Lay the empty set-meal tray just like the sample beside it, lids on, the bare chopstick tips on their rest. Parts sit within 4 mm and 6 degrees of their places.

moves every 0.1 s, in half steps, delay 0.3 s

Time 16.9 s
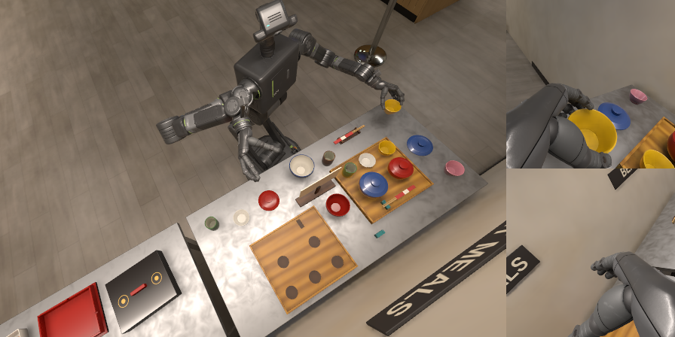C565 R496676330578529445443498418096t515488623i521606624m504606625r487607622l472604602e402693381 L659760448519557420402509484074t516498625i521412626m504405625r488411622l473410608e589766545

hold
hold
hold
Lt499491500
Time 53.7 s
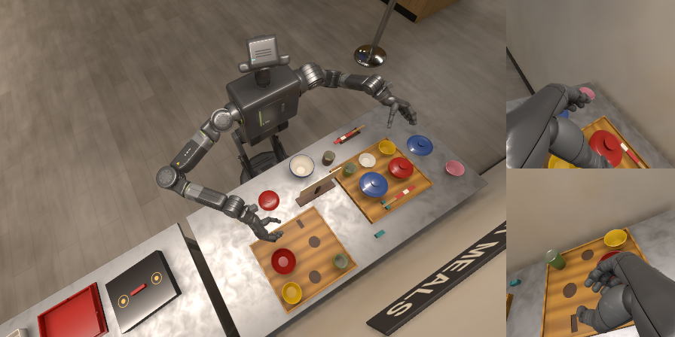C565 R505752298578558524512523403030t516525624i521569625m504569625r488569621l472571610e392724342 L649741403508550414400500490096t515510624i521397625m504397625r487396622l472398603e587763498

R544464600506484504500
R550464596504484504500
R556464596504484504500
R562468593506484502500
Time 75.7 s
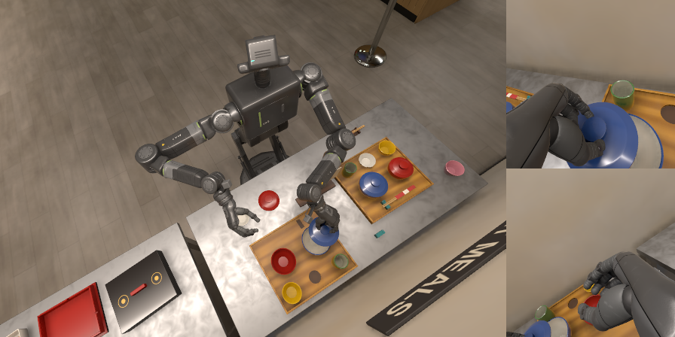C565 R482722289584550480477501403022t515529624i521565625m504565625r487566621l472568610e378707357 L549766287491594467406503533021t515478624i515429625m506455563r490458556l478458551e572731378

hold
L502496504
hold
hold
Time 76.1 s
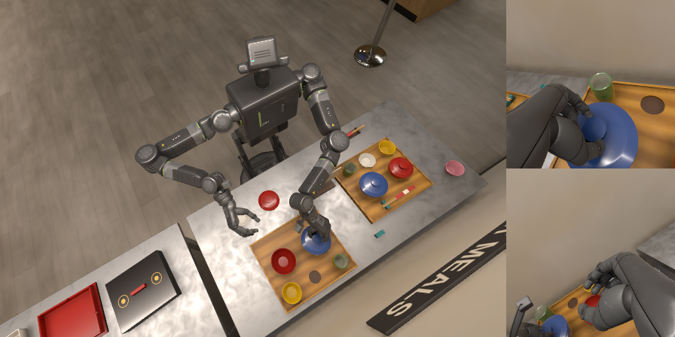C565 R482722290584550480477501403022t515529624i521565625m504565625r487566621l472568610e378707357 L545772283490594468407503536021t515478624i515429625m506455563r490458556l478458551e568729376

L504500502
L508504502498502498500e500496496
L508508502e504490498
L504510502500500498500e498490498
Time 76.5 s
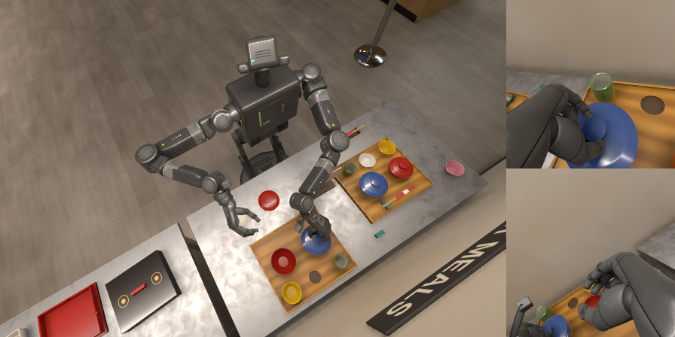C565 R482722290584550480477501403022t515529624i521565625m504565625r487566621l472568610e377707357 L545772283490594468407502536021t515478624i515429625m506455563r490458556l478458551e568729376

L502510504t500490498r500499499e494498498
L500510504e494502500
hold
hold
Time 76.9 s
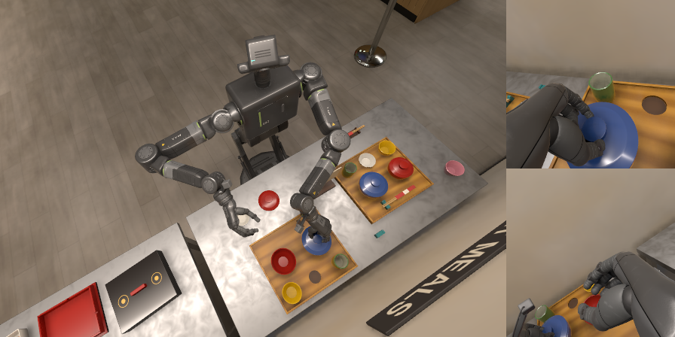C565 R482722290584550480477501403022t515529624i521565625m504565625r487566621l472568610e377707357 L546775283491594468407504536021t515478624i515429625m506455563r490458556l478458551e568728376

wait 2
Rt500499501i500502501
Rt500490502i499512503m500493496r500495498l501499499
Rt500476502i497526502m501480476r502480485l503487494
Rt500467499i495533498m502479459r502474466l506475480
Rt500470497i495526496m502489463r502482456l506475463
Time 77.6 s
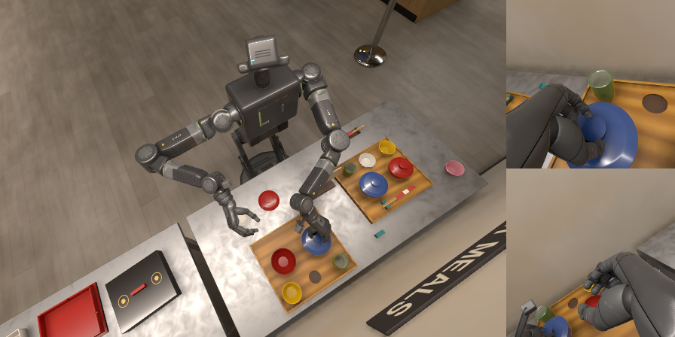C565 R482722290584550480477501403026t515526625i521570627m504563624r487565621l473567609e377707357 L546775283491594468407504536021t514478624i515429625m506455563r490457555l478458550e568728376

Rm501500477r500495463l502486460
Rm500500490r500501481l500498475
Rm500500495r500500496l500501489
Rr501500498l500501497
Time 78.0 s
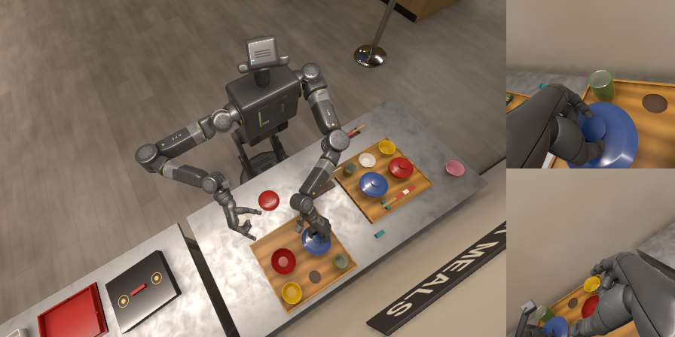C565 R482722290584550480477501403067t515492624i516603625m506543582r490539579l478538578e377707357 L546775283491594468407504536020t514478624i515429625m506455563r490457555l478458550e568728376

Rl501500498
hold
hold
hold
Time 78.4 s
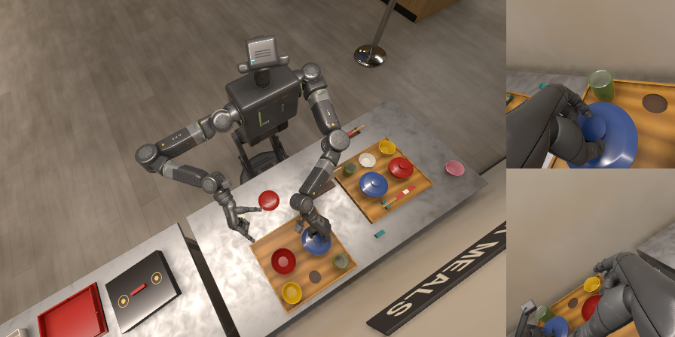C565 R482722290584550480477501403072t515488623i515605624m506544575r490540566l479539560e377707357 L546775283491594468407504536020t514478624i515429625m506455563r490457555l478458550e568728376

hold
hold
Re498502500
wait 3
Re498498500
Re498498500
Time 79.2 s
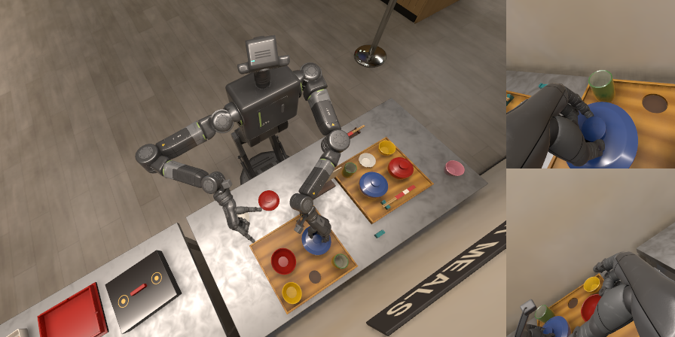C565 R482722290584550480477501403072t515488623i515605624m506544575r490540566l479539560e378707357 L546775283491594468407504536020t514478624i515429625m506455563r490457555l478458550e568728376

Re498498500
Re498498500
Re498500500
Re498500500
Re498498500
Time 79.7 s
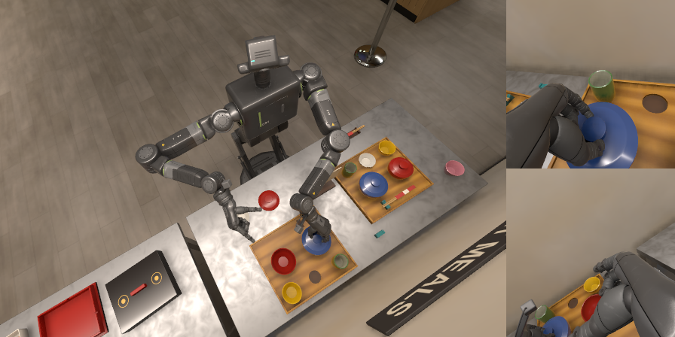C565 R482722290584550480477501403072t515488623i515605624m506544575r490540566l479539560e378707357 L546775283491594468407504536020t514478624i515429625m506455563r490457555l478458550e568728376

Re498498502
Re498498500
Re498500500
Re498498500
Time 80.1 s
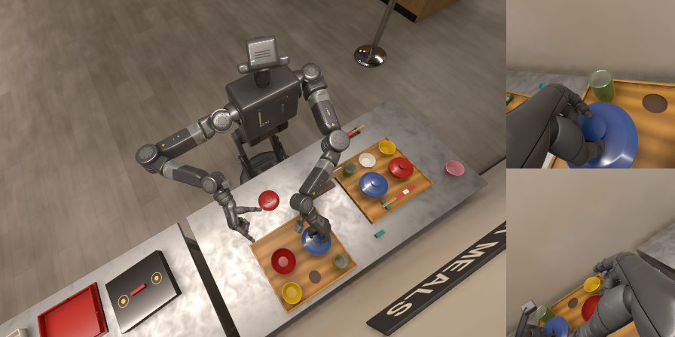C565 R482722290584550480477501403072t515488623i515605624m506544575r490540566l479539560e378707357 L546775283491594468407504536020t514478624i515429625m506455563r490457555l478458550e568728376

Re498498500
hold
hold
R482506487500500502500t500502501i500499501 Lt501495499i501506499
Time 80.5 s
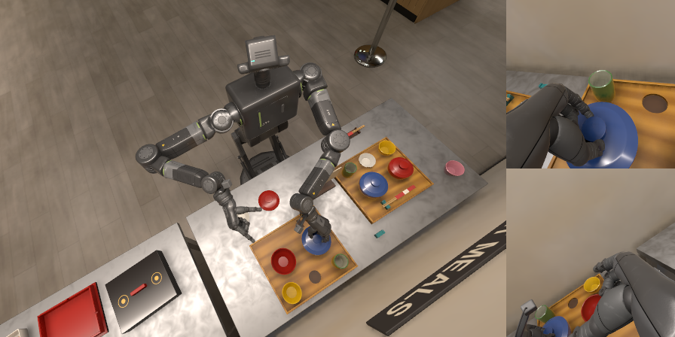C565 R482722290584550480477501403072t515488623i515605624m506544575r490540566l479539560e378708357 L546775283491594468407504536020t514478624i515429625m506455563r490457555l478458550e568728376

R461516472 Lt500501500i500501500
R436526453502500504500 L500500502i500499500
R422532443502500506500 L500500502t500501500i500498500
R415536435502500506500 Lt500502500i500497500
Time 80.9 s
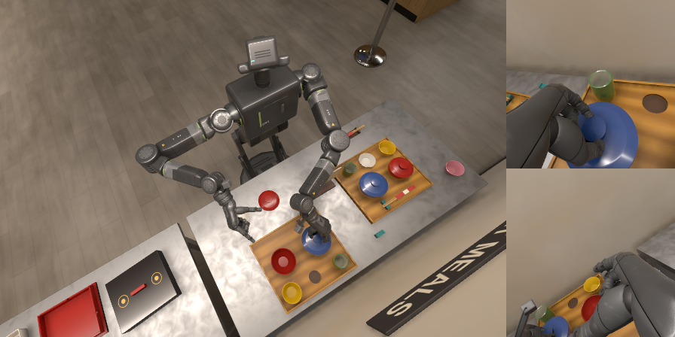C565 R480723288584551480477500403070t515489623i515604624m506544574r490540566l479539560e376706359 L546775283491594468407504536021t515478624i515429625m506455563r490457555l478458550e568728376

R414538437500500506500 Lt500503500i500497500
R414540437500500508500 Lt500507500i500495500m500501504r500501504l500501503
R414542439502498508500 Lt500507500m500501506
R414544441502498508500 Lt500506500i500497500m500500506r500502506l501502506
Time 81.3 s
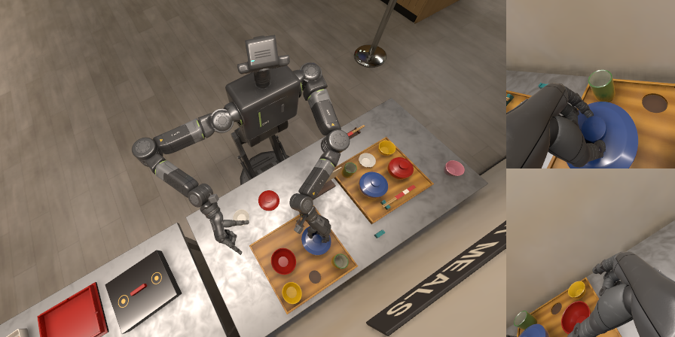C565 R463731275582554481477501403068t515490624i515602625m506544574r490540566l479539560e374702364 L546776283491594468407504536025t515481624i515425625m506455563r490457555l478458550e568728376

R414548445502500508500 L502494502t500501500m500500506r500501504l500501503
R416554451502500510500 L504474504t500499500m500500506r500500504
R420560459502498510500 L508448508498500502500r500500502l500500502e518468499
R427572475502498512500 L519422523494500502500r500500502e548450506
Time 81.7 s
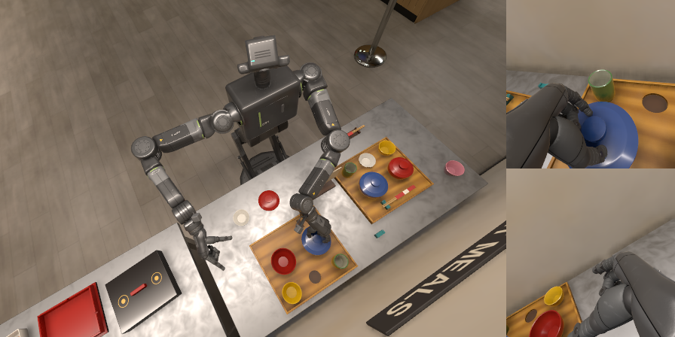C565 R447739263580558482478501402068t515490624i515602625m506544574r490540566l479539560e375703363 L546776283491594468407504536033t515487624i515422625m506456569r490459561l478460555e568729376

R440582496501498514500 L532410539490500504500r500500502e571452517
R465588527501498516500 L552420560488500506500r500500502l501500502e597470538
R490586554501498516500 L565434575486500507500r500501501e608486554
R515574573501498514500 L571452581484500509500e605508566
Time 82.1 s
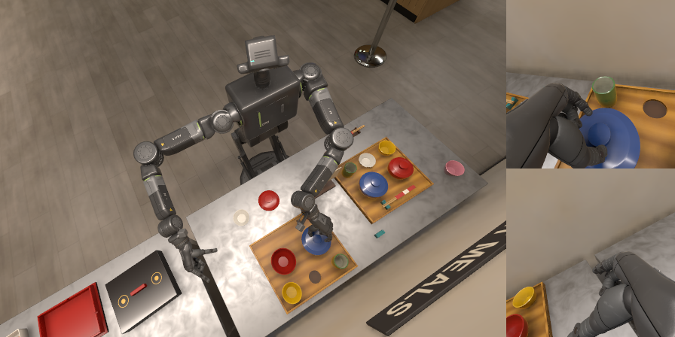C565 R431753256576563484479501402068t515490624i515602625m506544574r490540566l479539560e376706360 L548765285491593465407504536032t515486624i515421625m506456574r490459564l478460558e577721377

R529562579502500512500 L569460579484500509500l500501501
R527540567502500508500 L554472562486500505500
R522524547 L534480539492500504500
R515510529500500502500e513460486 L521486525494500502500e515504515
